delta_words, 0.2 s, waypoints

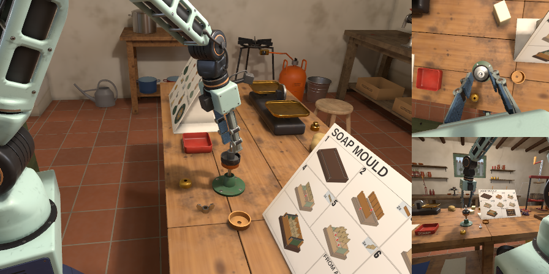R 80 418 759, 26 95 15, 49 0 -87, 44. Camera 577, 1 47 88, 100 -3 0

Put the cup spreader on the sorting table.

R down 19 tipaway 0
